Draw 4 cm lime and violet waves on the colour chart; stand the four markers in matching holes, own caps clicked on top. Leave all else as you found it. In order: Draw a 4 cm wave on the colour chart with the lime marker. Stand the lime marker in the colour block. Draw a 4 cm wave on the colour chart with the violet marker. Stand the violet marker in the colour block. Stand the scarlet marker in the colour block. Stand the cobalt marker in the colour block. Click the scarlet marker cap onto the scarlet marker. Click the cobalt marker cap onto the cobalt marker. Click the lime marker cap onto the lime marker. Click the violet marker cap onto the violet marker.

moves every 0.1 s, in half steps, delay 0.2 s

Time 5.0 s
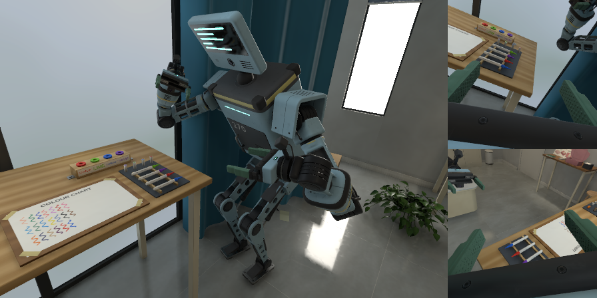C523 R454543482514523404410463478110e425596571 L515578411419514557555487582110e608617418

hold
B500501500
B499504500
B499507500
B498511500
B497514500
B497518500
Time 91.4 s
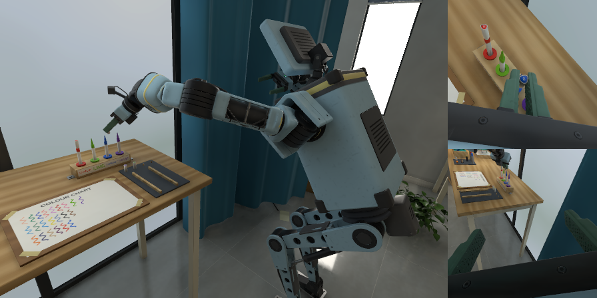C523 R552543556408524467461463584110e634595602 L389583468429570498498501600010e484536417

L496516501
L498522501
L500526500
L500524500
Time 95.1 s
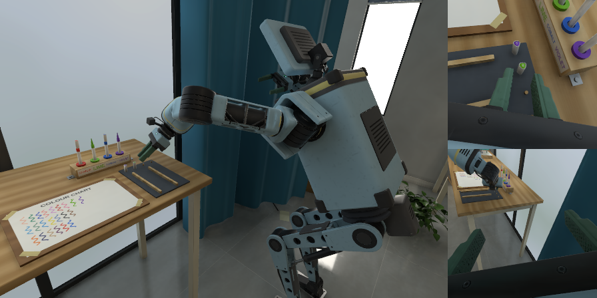C523 R552543556408523467461463584110e634595602 L422609464435569470457500590026e484540415

L477524489
L480520490
L485514493
L492506496
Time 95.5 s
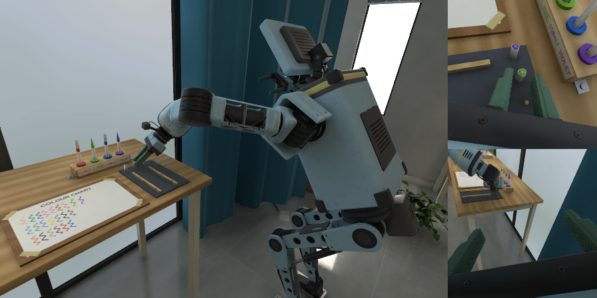C523 R552543556408524467461463584110e634595602 L418614462435570469457501590026e483542416

hold
hold
L500500500502500499474
hold
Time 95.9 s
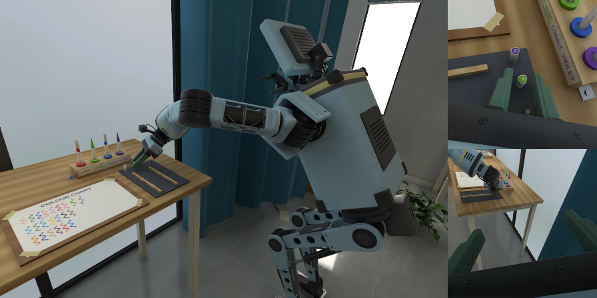C523 R552543556408523467461463584110e634595602 L416616461435570469457500590026e483543417

hold
hold
hold
hold
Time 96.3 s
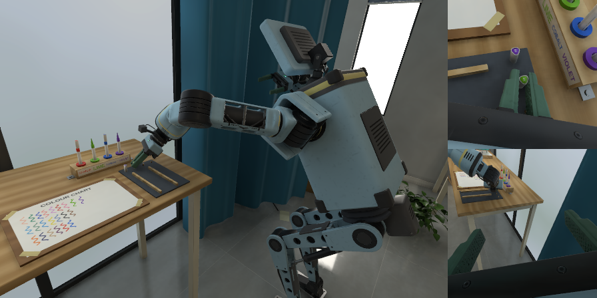C523 R552543556408523467461463584110e634595602 L416616461436570469457500590010e483543416

L501478502
L500454500500502500500
L493432500500506500500e509486476
L483422497500510500500
L462416493500522500500
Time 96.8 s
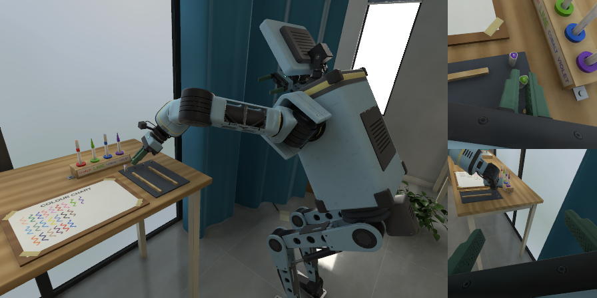C523 R552543556408523467461463584110e634595602 L416609461435570470458500591010e484540413

L446414490500534500500
L436418490499540498500
L434430491500542500500
L444454494500532500500
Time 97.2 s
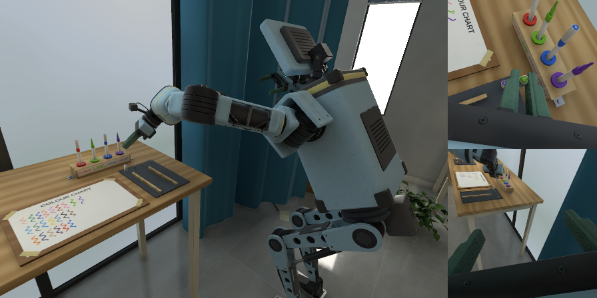C523 R552543556408523467460463584110e634595602 L406590460431571483477500597010e487537406

L458476496498520501500
L476490501498510501500
hold
hold
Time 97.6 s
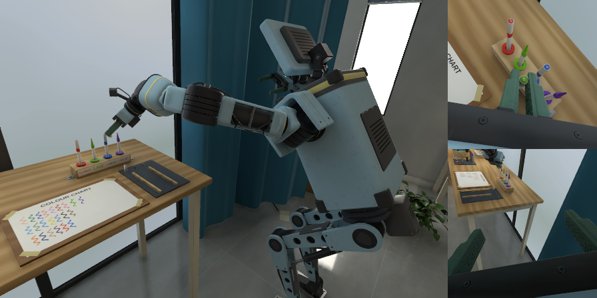C523 R552543556408523467461463584110e634595602 L395582459429571497498501600010e488537405

hold
hold
L482502499
L462502498
L447502499
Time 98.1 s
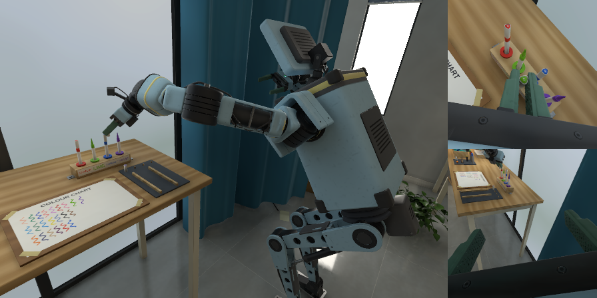C523 R552543556408523467461463584110e634595602 L394582459429571498498501600010e487537406

L443502500501500502500
L450504499
L464506499
L478508501
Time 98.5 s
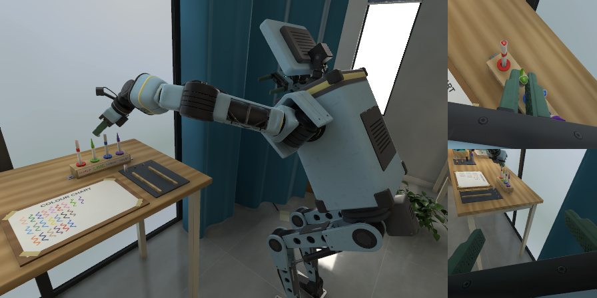C523 R552543556408524467461463584110e634595602 L384582458429571498498501600010e485537413

L490510500
L497516500
L500522500
L500526500
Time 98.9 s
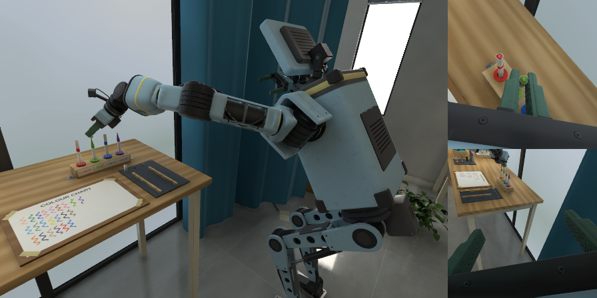C523 R552543556408524467461463584110e634595602 L379584458429570498498501600010e483539418

L500524500
L500522500
L500520500
L500518500
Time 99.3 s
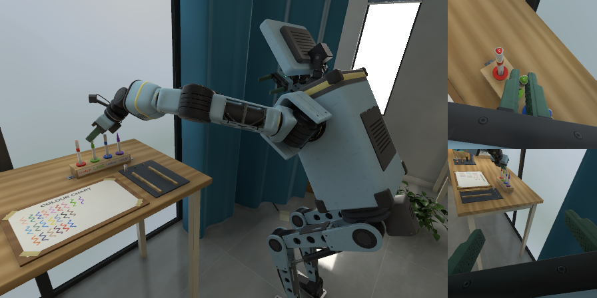C523 R552543556408524467461463584110e634595602 L379590458429570498498501600010e483540418

L500524500
L500526497
hold
L499524496
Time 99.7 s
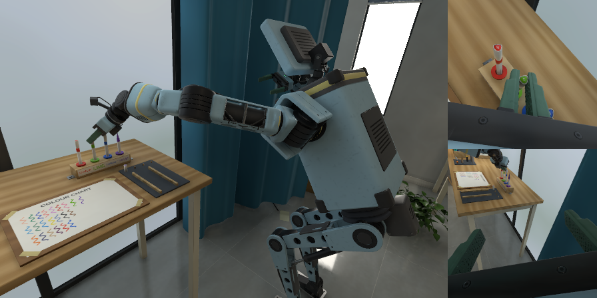C523 R553543556408523467461463584110e634595602 L379591459428569499498500600010e483540418

hold
hold
L499514496e497510500
L499504496499500496516
L498502497
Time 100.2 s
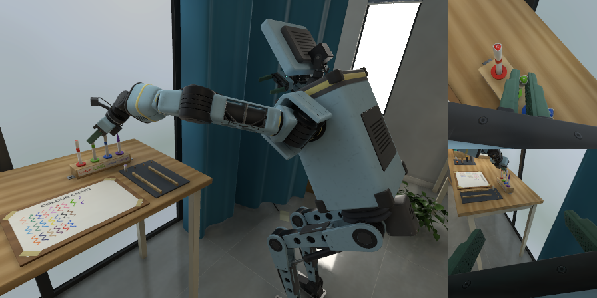C523 R553543556408523467461463584110e634595602 L379591459428569498498500600010e483541418

hold
hold
L504496502
L516486501
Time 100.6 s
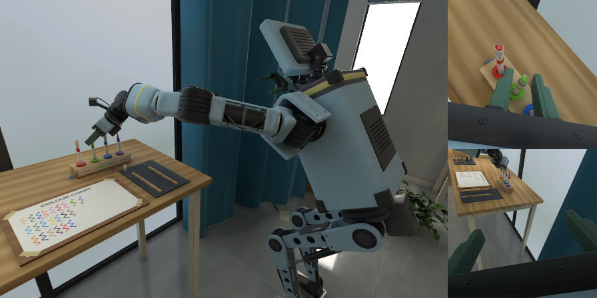C523 R552543556408523467461463584110e634595602 L379591458429570498498500600026e483541418

L532470499
L546456499500496500500
L560450501500490500500
L577452500500478500500
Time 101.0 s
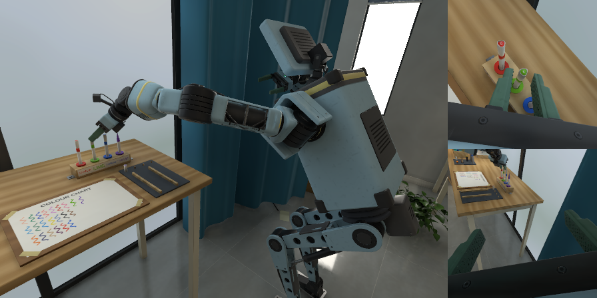C523 R552543556408523467460463584110e634595602 L385585458429570498497500600026e485538412

L590464498500468500500
L590508498500466500500e509496481
L583556499500468500500
L568588498499472498500
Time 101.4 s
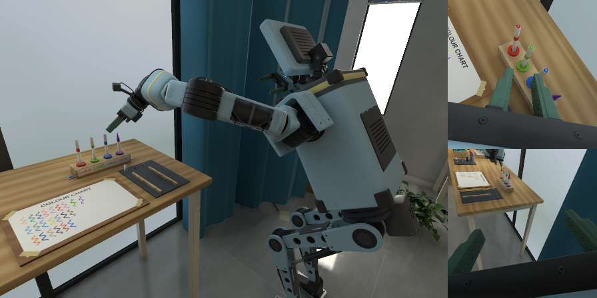C523 R552543556408523467461463584110e634595602 L404579459430570484477500597026e488534406

L556598499499478498500
L538594497500484500500
L519584496500488500500
L505566496500492500500
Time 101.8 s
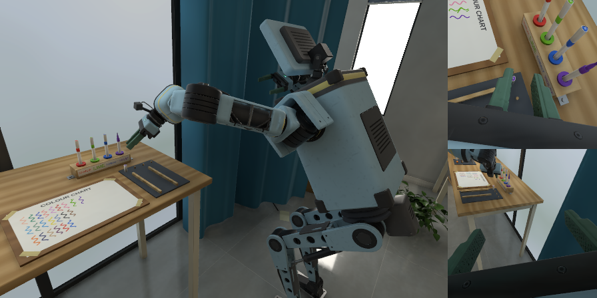C523 R552543556408524467461463584110e634595602 L415596458433569473462500593026e487537407

L496546495
L498524497
L499508498
hold
